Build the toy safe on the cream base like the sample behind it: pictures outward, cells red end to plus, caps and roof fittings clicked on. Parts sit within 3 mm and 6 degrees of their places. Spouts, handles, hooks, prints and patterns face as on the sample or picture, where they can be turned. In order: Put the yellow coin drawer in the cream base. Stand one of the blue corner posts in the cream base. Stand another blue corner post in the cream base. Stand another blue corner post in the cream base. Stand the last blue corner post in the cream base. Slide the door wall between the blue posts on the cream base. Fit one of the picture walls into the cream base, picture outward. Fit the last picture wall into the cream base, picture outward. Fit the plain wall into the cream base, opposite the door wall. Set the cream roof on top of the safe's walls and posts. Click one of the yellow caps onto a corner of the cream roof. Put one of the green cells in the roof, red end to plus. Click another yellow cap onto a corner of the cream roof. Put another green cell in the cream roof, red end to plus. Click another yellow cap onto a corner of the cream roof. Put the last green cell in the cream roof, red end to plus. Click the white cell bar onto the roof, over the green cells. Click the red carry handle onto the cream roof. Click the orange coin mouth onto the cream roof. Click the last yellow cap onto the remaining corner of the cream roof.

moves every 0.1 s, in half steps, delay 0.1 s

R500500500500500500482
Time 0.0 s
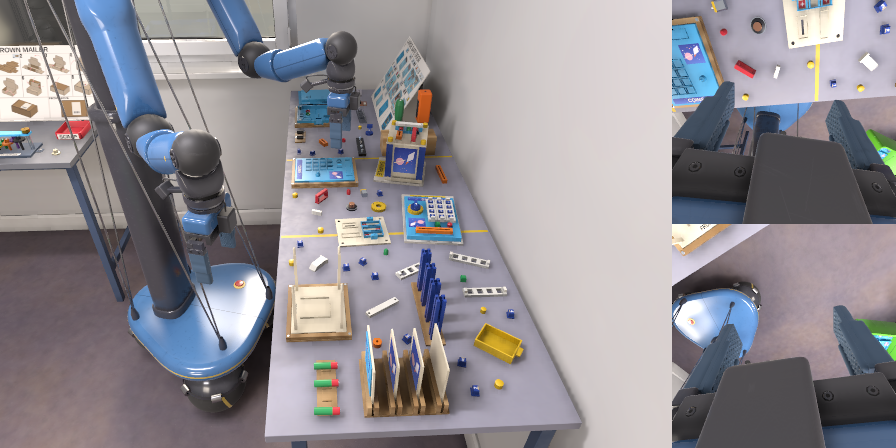C536 R444647423500600500476500403094e401613486 L504642541500600500476500403094e445606589

R508502501500488500500 L495504513
R522508504500470500500 L489512534
R541514509500448500500 L480524563500498500500
R557520513500426500500 L470534589500496500500
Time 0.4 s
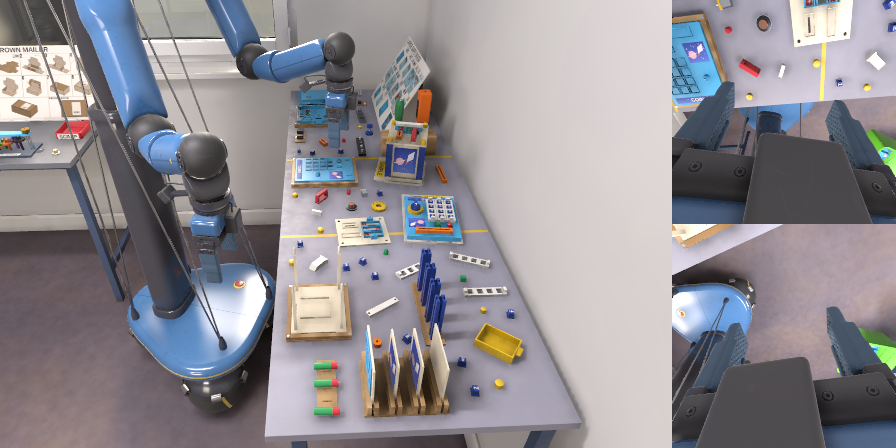C536 R447648424500600500492500400076e402612486 L502644546500600500476500403094e443608592

R567524515500414500500 L466536607
R570524514498408499500 L465534615500496500500
R570526512501406498500 L464528617
R570526512501408498500 L462522618502496501500
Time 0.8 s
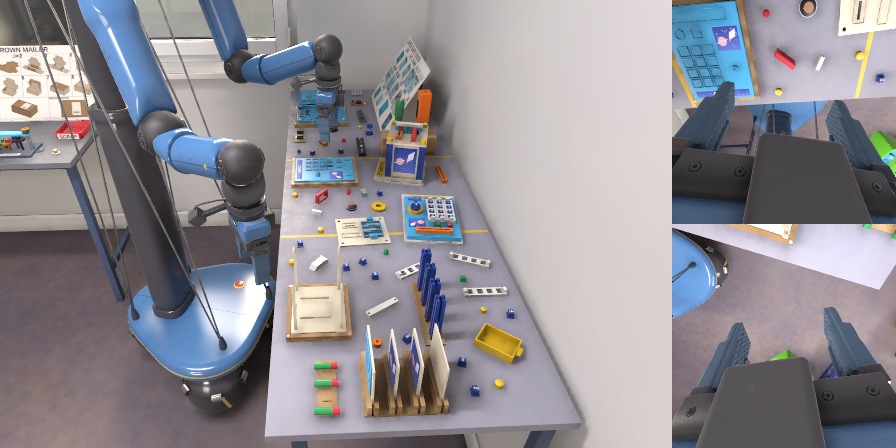C536 R462654427499600500556500417076e409610485 L495651570500600499479499402094e430616606

R570526512500408500500 L462516618
R570526512498406499500 L465512619
R570526512499408497500 L466510622500502500500
R568526513501410498500 L465508621500504500500
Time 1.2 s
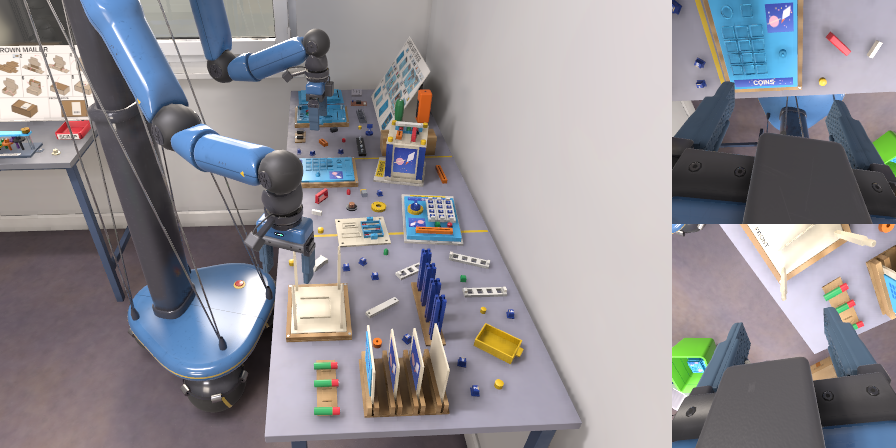C536 R478660429500600500597500474076e418606483 L486655596500600499480499402094e415620618

R556520511500424500500 L465506621502506501500
R540514507500446500500 L465506621502506501500
R524508505501468498500 L461506620503508499500
L457504619503508499500
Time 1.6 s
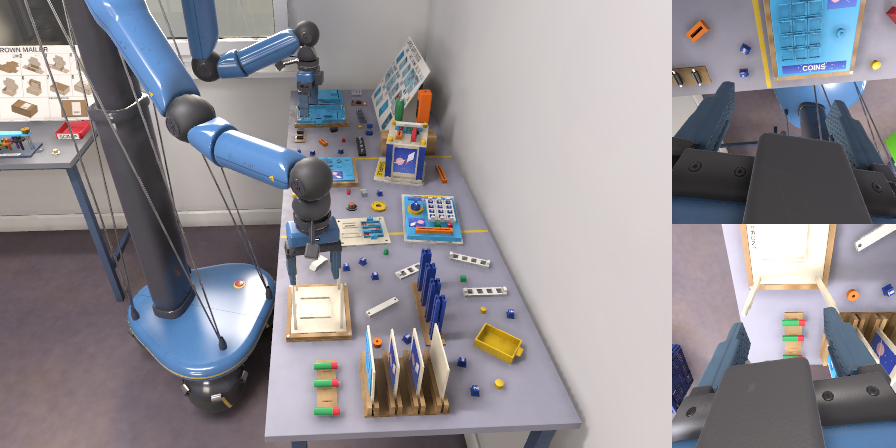C536 R490664432499600500597500526076e427599480 L477656626500600499475499403094e400620620

L453502617504506501500
R498498499 L449502618504506501500
L443500615
L437498611502502501500
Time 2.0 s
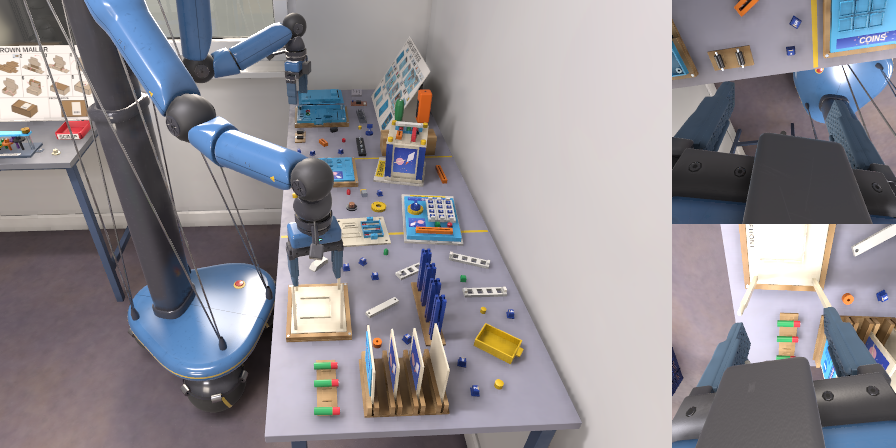C536 R490664432500600501596500527076e427599480 L465656651500600499471499404094e397619616

L430496606
L425494602502498501500
L418492597502494501500
L411494593502494501500
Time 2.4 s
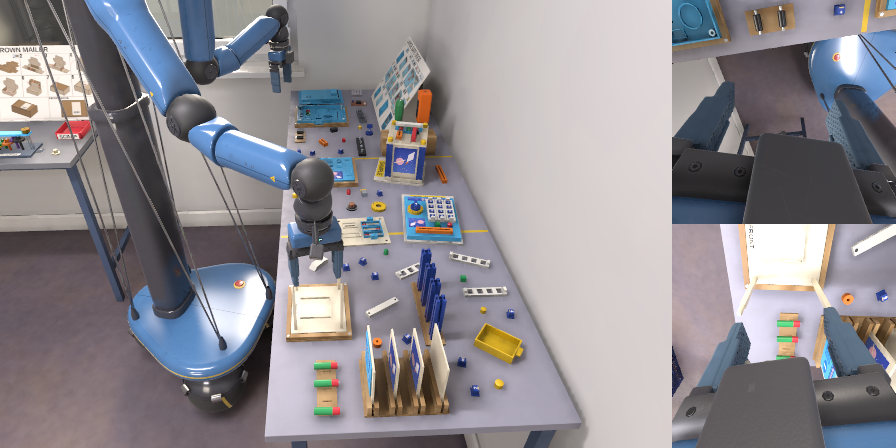C536 R490664432500600501596500526076e427599480 L451655671501600499472499404094e400620613

L408498585501494503500
L407504576
L417508561503496503500
L439508543
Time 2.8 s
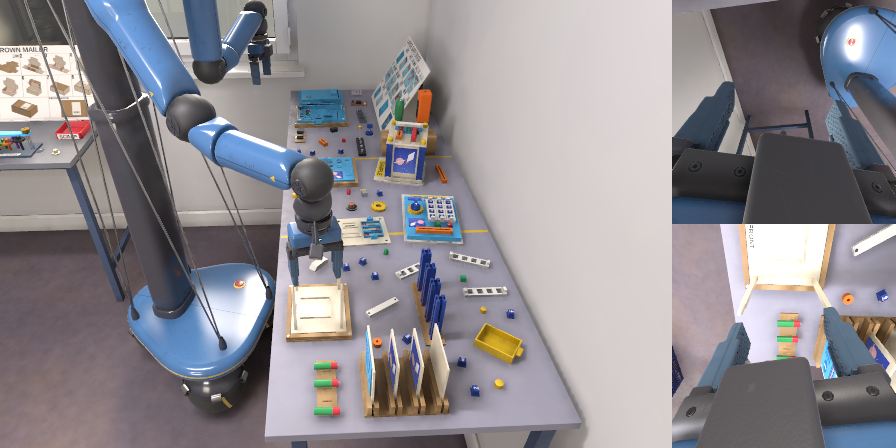C536 R490664432500600501596500526076e427599480 L431656688501600499475499403094e405620616

L465506525502500501500
hold
L497500503
hold
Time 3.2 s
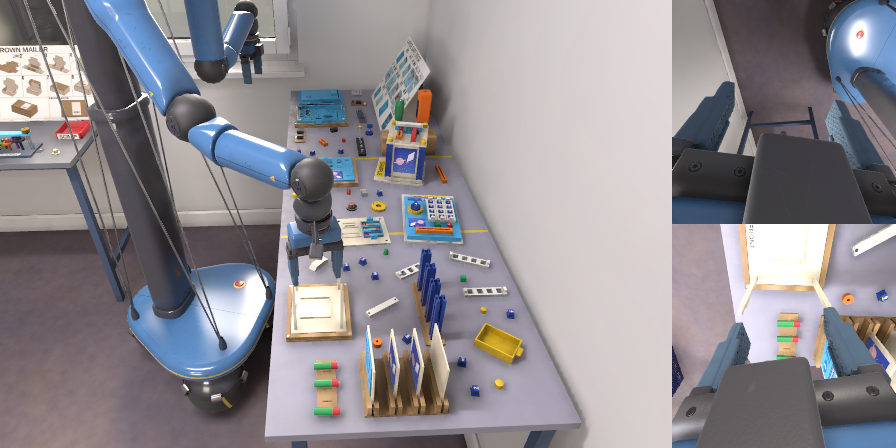C536 R490664432500600500596500526076e427599480 L425657692500600500476500403094e406620617

hold
B501498502
B502492507
B504483514
L501496496 B506474521
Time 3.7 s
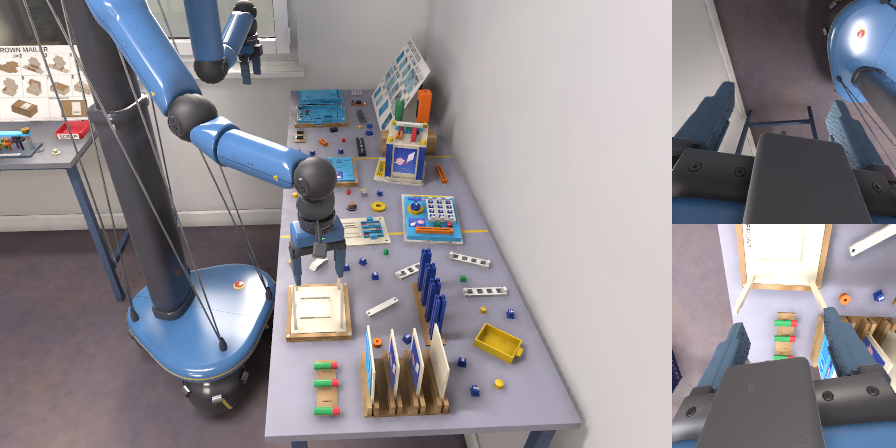C536 R492664432500600500596500528076e428599480 L423657691500600500477500403094e406620616

B508466528
B510459534
R500504494500500500500 B513453539
B515447543
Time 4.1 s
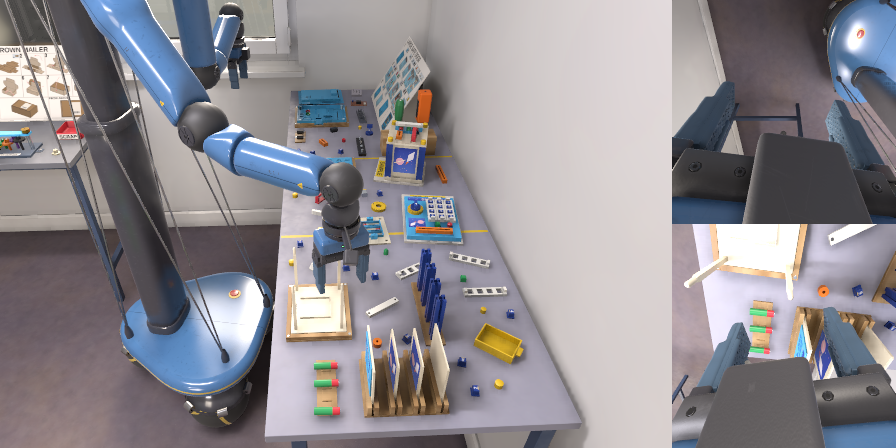C536 R504664426500600500593500536076e435599470 L412657678500600500486500401094e402620604

B515443547
B516440551
B518437554
B519435555
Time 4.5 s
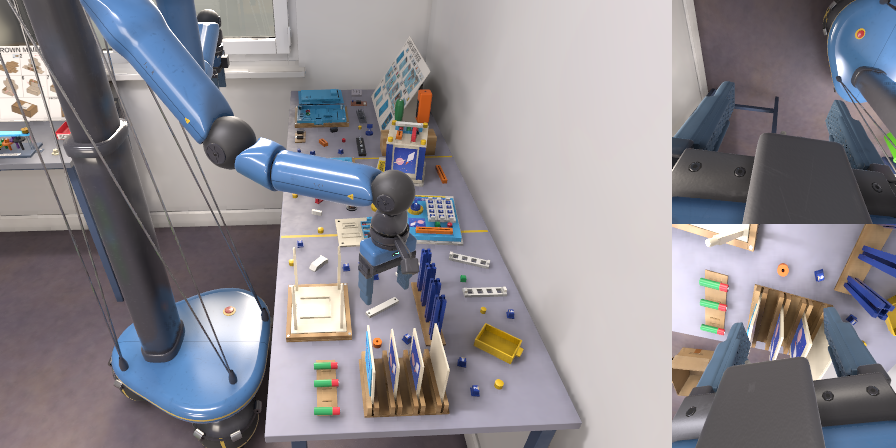C536 R530664420500600500585500552076e456599449 L396657652500600500504500400094e399620575

B518435555
B518436554
B518436553
B517439551
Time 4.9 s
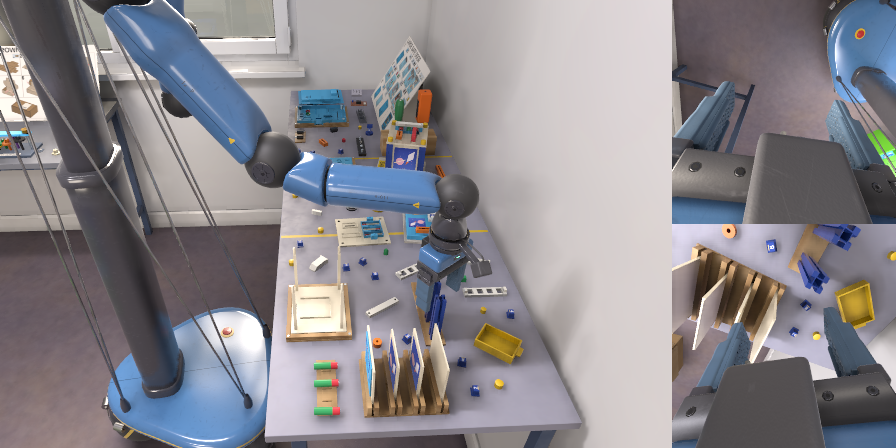C536 R553664418500600500577500564076e472599438 L385656628500600500518500402094e399620556

B515443548
B514448544
B512453540
B511459535
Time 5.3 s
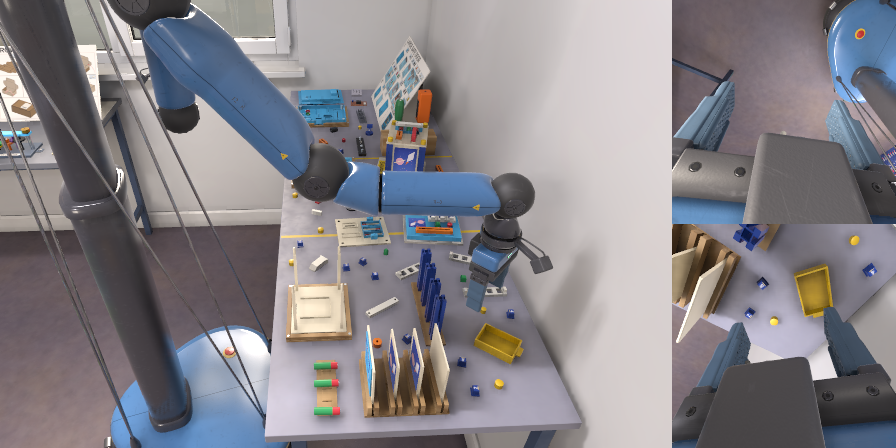C536 R577665420500600500566500575076e497599426 L378656600500600501534500406094e404620528

B509466529
B506474522
B504482515
B502490508
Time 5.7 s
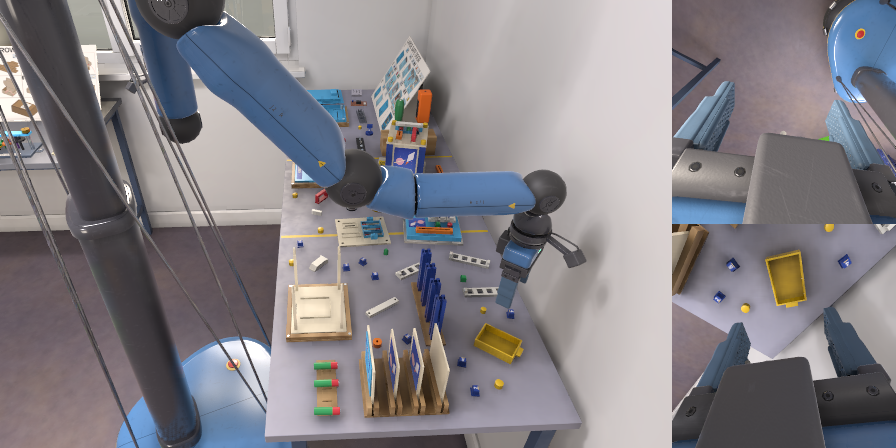C536 R587665422500600500560500580076e506599423 L377656589500600501540501408094e407620519

hold
hold
hold
hold
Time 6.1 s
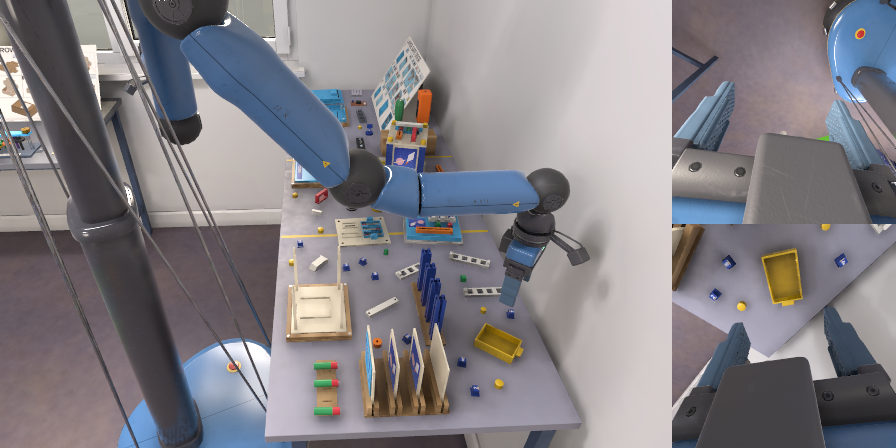C536 R588664423500600500560500580076e508599422 L376657588500600500541500409094e408620517

hold
hold
R501504498 L501502498
R500512500e500514500 L500514500e500514500
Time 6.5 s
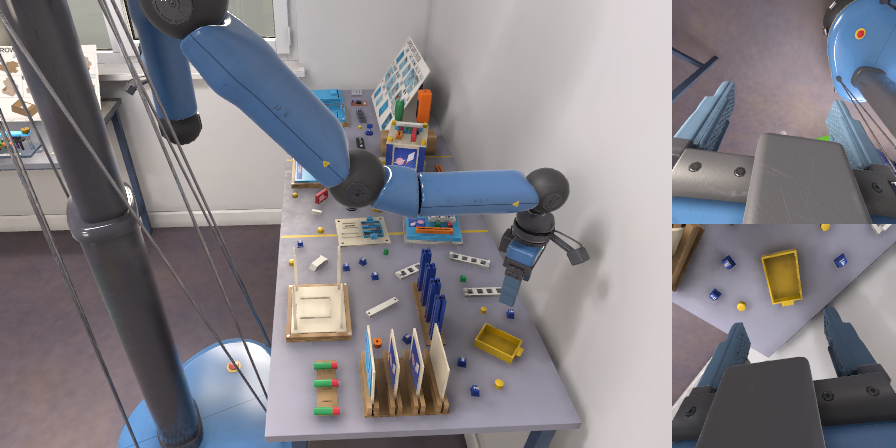C536 R588665422500600500560500580076e508599422 L376657587500600500541500409094e408620517

R499526502e500530500 L497528501e500530500
R497540501e500540500 L499542502e500540500
R500550500e500540500 L499550502e501540498
R500550500e500540500 L501548498e501540496
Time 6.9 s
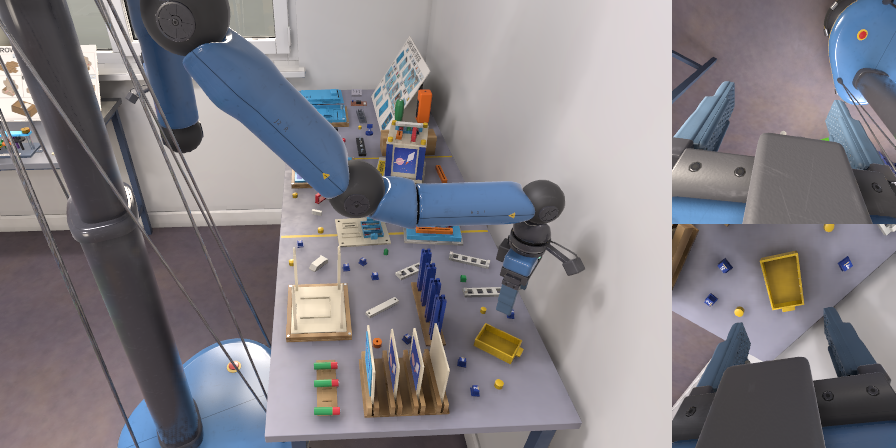C536 R588672423500600500560500580076e508605422 L376664588500600500541500409094e408625517

R500542500e500540500 L501540498e501540498
R500538500e500540500 L500538500e500540500
R500538500e500540500 L500540500e500540500
R500536500e500540500 L500538500e500540500
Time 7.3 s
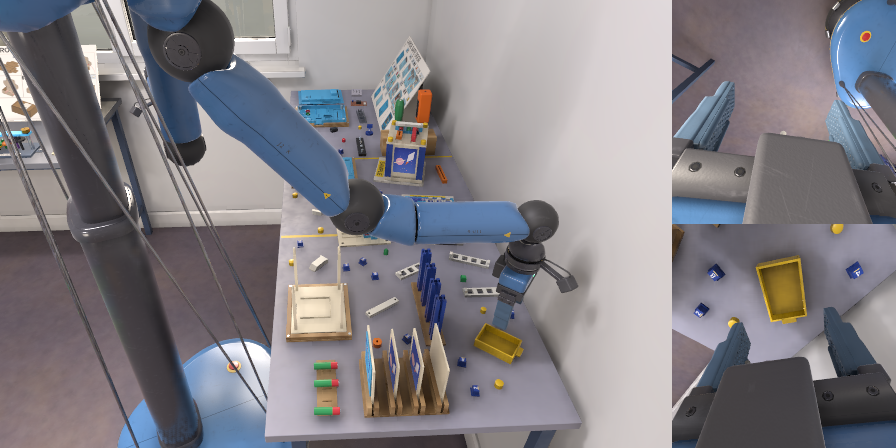C536 R588682423500600500560500580076e508614422 L376674587500600500541500409094e408634517

R500536500e500540500 L500536500e500540500
R500532500e500540500 L500532500e499540502
R500520500e498534499 L500520500e499534504
hold
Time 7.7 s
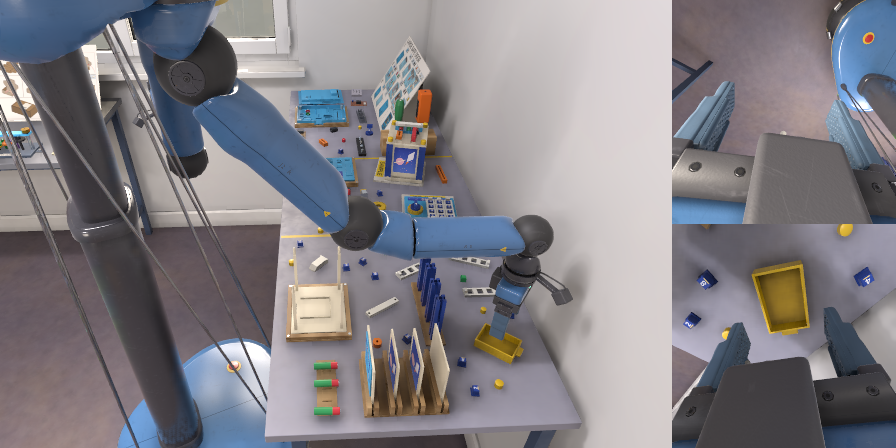C536 R588690423500600500560500580076e508625422 L376682587500600500541500409094e408645517

hold
hold
hold
hold
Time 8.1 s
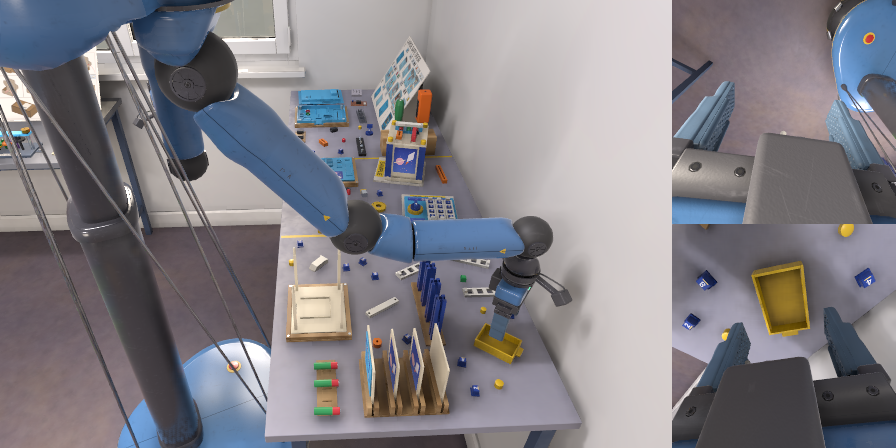C536 R588690423500600500560500580076e508625422 L376682588500600500541500409094e408645517

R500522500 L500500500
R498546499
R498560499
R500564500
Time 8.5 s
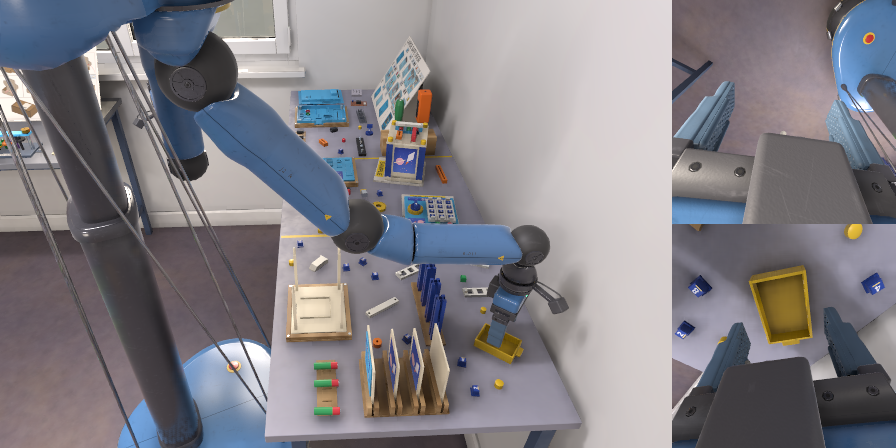C536 R588698423500600500560500580076e509624422 L376682588500600500541500409094e408645517

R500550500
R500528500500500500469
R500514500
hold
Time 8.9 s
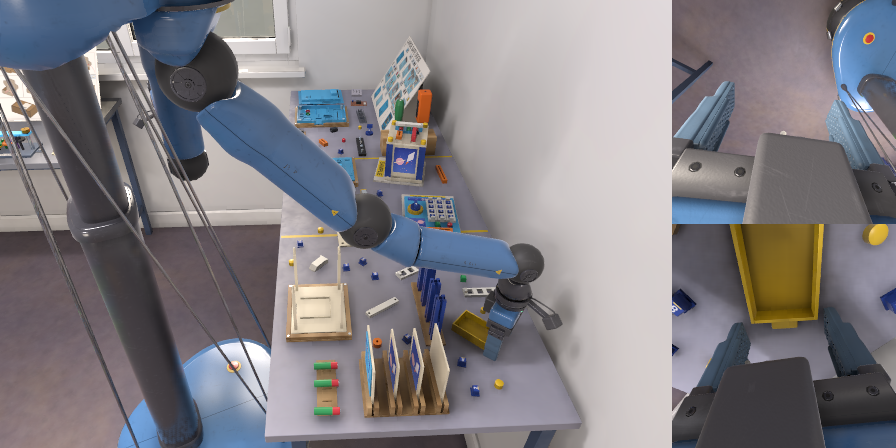C536 R588706423499600500560500580076e512621422 L376682588500600500541500409094e408645517

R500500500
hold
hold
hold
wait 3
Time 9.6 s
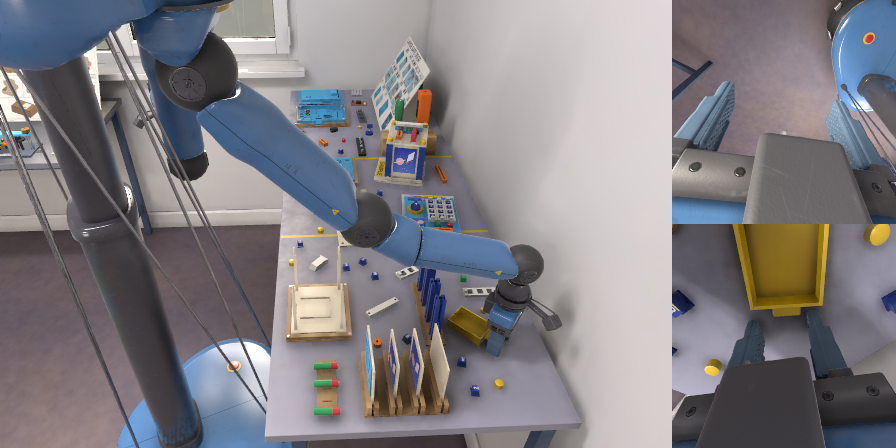C536 R588706423500600500560500580045e513621422 L376682588500600500541500409094e408645517

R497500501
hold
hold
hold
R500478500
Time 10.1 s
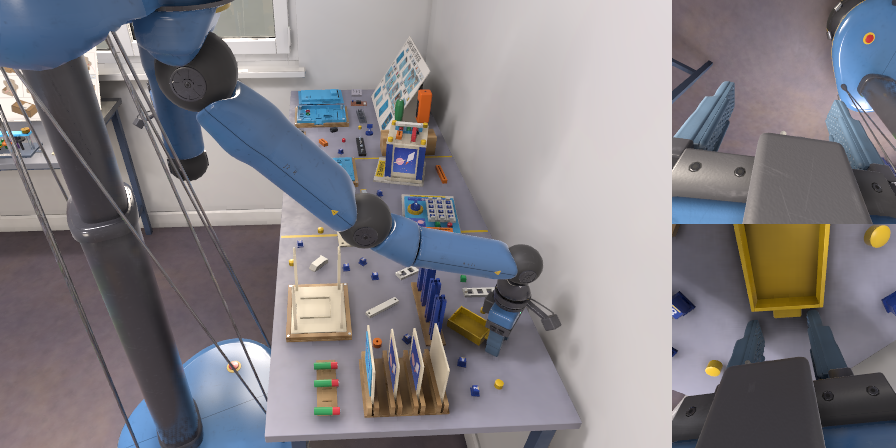C536 R588706423500600500560500580045e512621422 L376682588500600500541500409094e408645517

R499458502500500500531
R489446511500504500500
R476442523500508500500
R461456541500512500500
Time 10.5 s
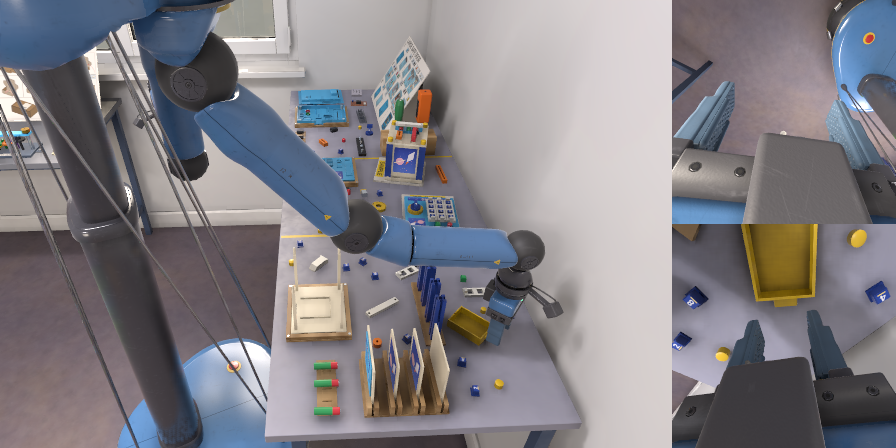C536 R585695425500600500562500578047e506627423 L376682588500600500541500409094e408645517

R450476552500514500500
R454494547499512502500
R466504534499508502500
R483504517
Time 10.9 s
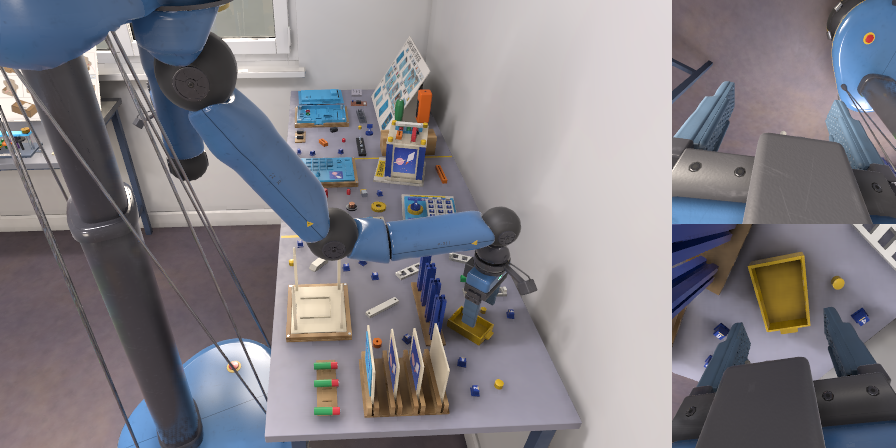C536 R577692434500600500568500573076e498632426 L376682588500600500541500409094e408645517

R494502504
R500500500
hold
R500502500
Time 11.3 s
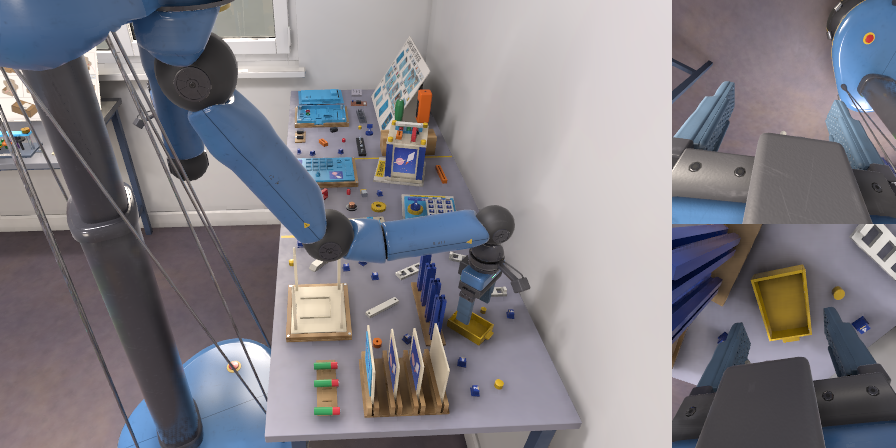C536 R575693435500600500569501573076e496633427 L376682587500600500541500409094e408645517

R500518500
R500536500
R500548500
R502552501
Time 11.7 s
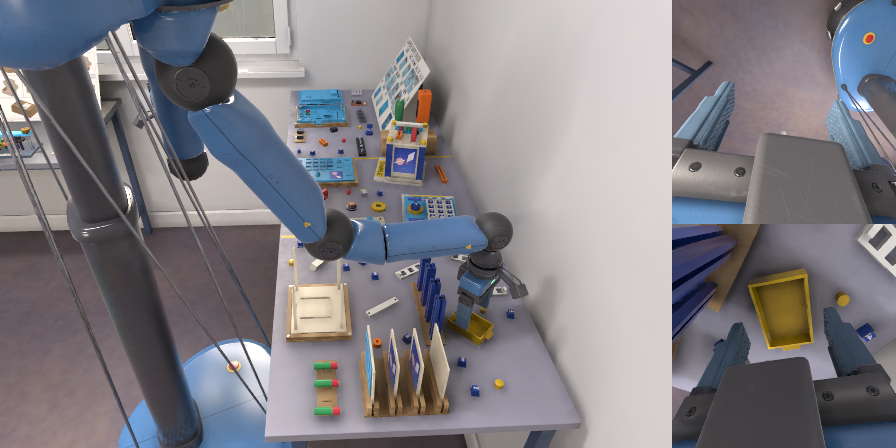C536 R575698436499600500569501573076e496633427 L376682588500600500541500409094e408645517

R500538500
R498522499501500498469
R500512500
hold
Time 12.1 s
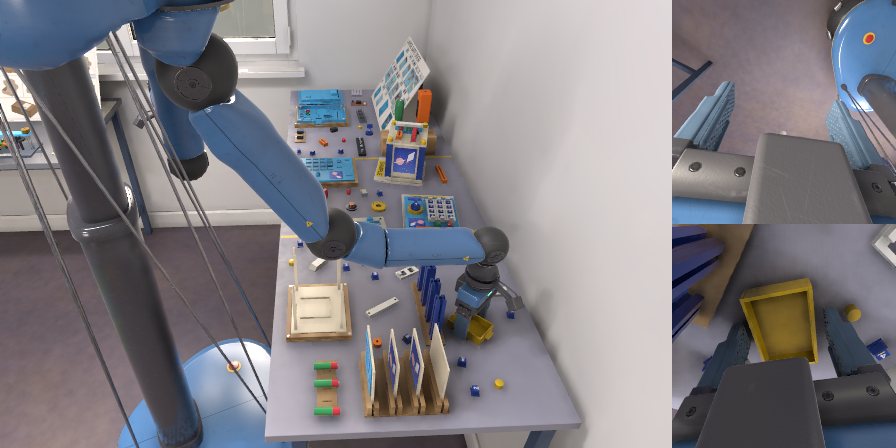C536 R575706436500600500569500573076e497632427 L376682588500600500541500409094e408645517

R500500500
hold
hold
hold
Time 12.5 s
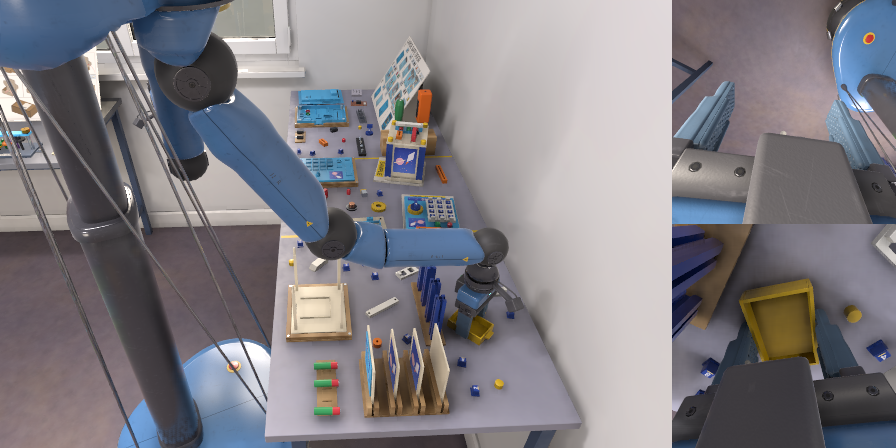C536 R576706436500600500569500573057e497632427 L376682588500600500541500409094e408645517

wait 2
R498490499
R498482499
R500486500
hold
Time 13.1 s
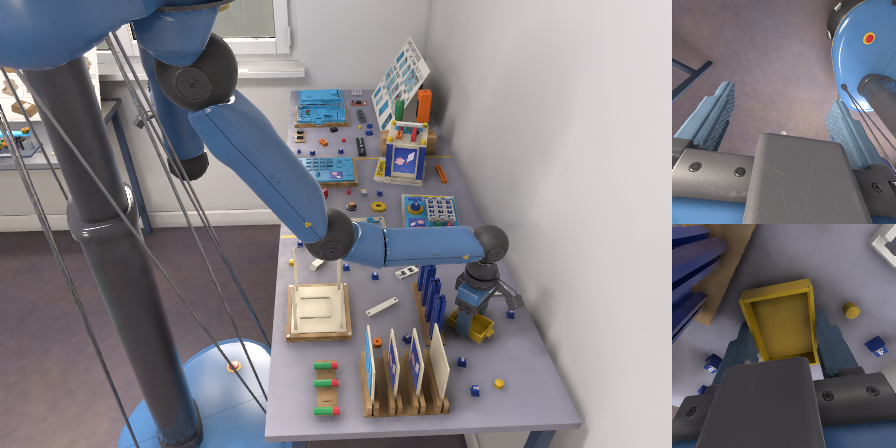C536 R575704435500600500569500573057e497633427 L376682588500600500541500409094e408645517

hold
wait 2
R500492500e502490501 L500492500e500492500
R500478500e502476501 L498478499e500478500
R500462500e502464501 L498464499e500464500
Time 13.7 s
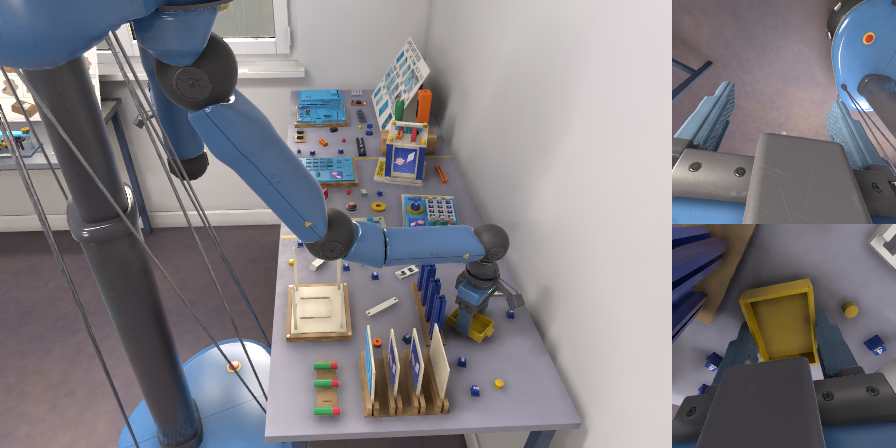C536 R575703436500600500569500573057e497632427 L376681588500600500541500409094e408645517

R500452500e500458500 L500452500e499460502
R498448499e500458500 L500448500e499458504
R498450499e500458500 L500450500e499458502
R500458500e502458501 L500458500e500458500
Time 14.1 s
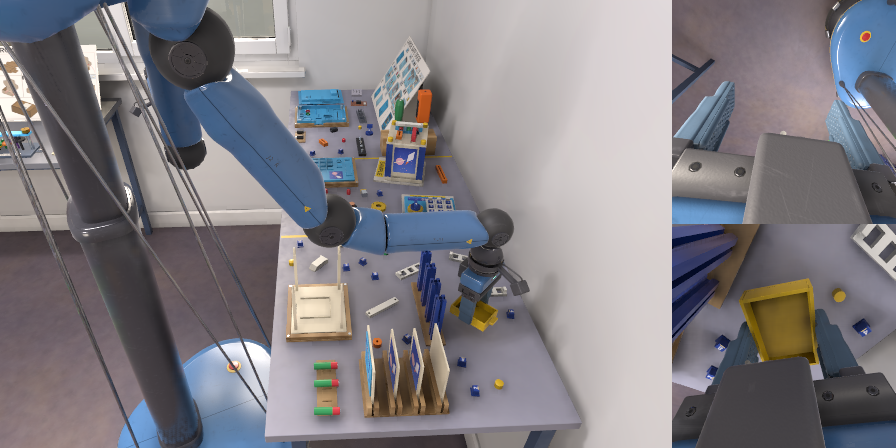C536 R575693436500600500569500573057e496624427 L376671588500600500541500409094e407636518

R500460500e502458501 L500462500e500460500
R500460500e502458501 L500460500e500460500
R500460500e502458501 L500460500e500460500
R500458500e502458501 L500460500e500460500
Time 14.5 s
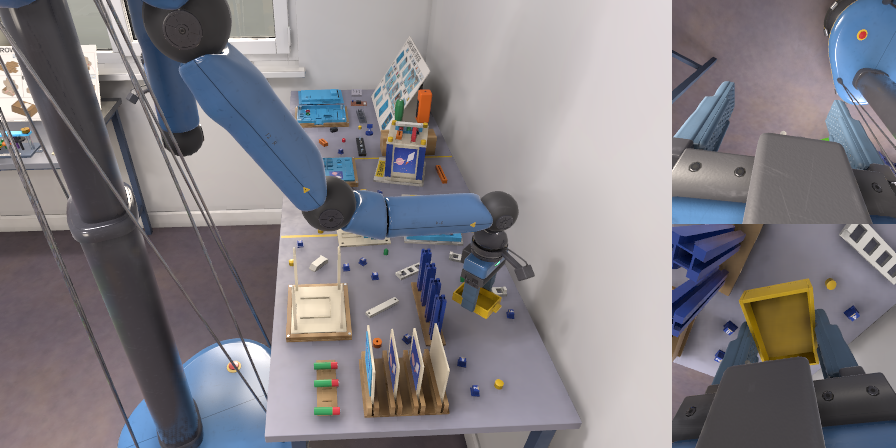C536 R575683436500600500569500573057e496614427 L376662588500600500541500409094e407627518

R500464500e502458501 L500464500e501460498
R498478499e503462499 L498476499e501464496
hold
R500498500
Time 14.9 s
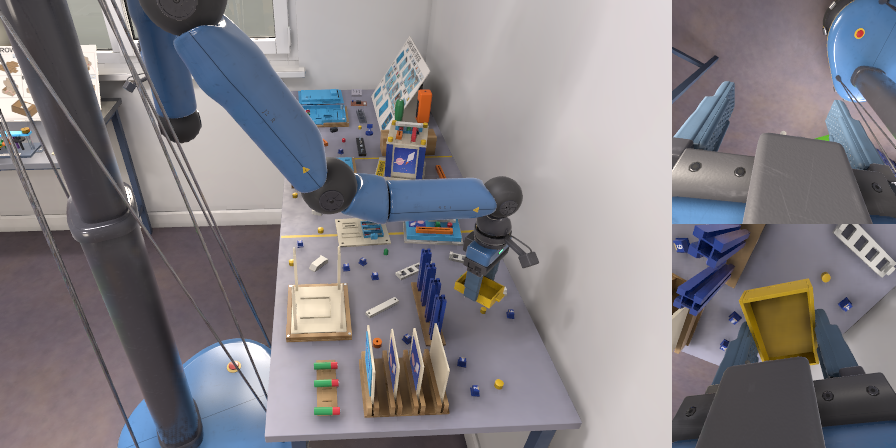C536 R575676436500600500569500573057e497605427 L376654588500600500541500409094e408618517

hold
hold
hold
R480482503500518500500
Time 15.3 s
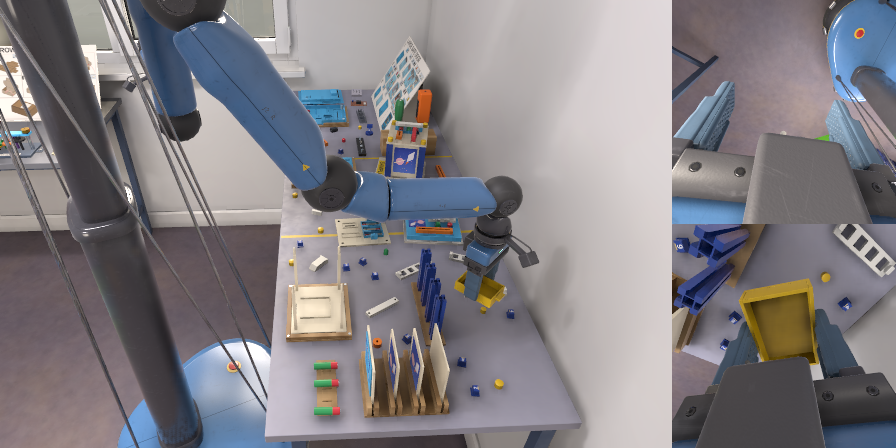C536 R575676436500600500569500573057e497605427 L376654588500600500541500409094e408618517

R457466507500538500500
R427456511500560500500
R403450514499578502500
R385456516499586502500
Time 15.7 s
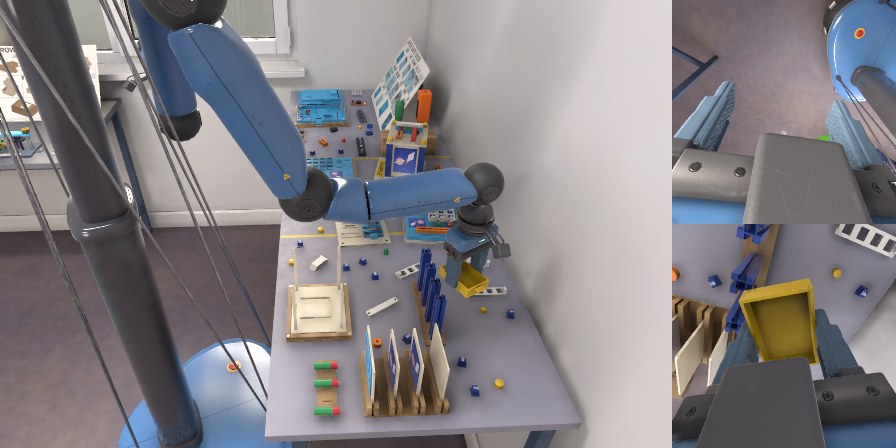C536 R561667438500600500593500537057e481612427 L376654587500600500541500409094e408618517

R376466517501588503500 L500500500
R371472517501586503500
R371472517499586502500
R374474516499586502500
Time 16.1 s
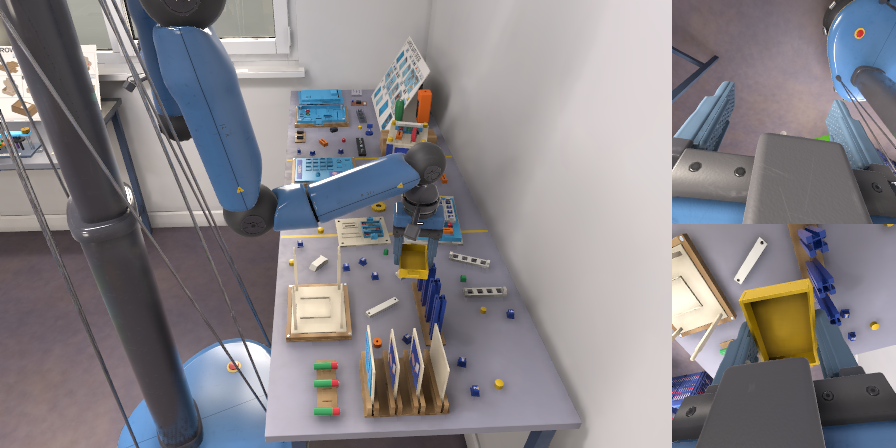C536 R537661441500600500598500480057e463617425 L376654588500600500541500409094e408618517

R372478516502588501500
R374488516502590501500
R378498516499590502500
R387508515499586502500
